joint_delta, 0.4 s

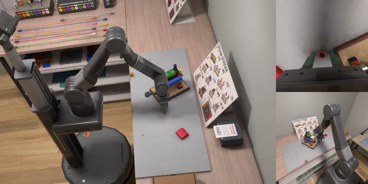R joints -2 49 90 0 41 -2, 555 -50 29, 0 0 -100, -6 100 0, 47. Torso joints 477. Base. Camera 524 -1143 1548, -6 63 -77, 99 -5 -12

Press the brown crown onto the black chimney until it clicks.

R500504499500498500453 B500500500
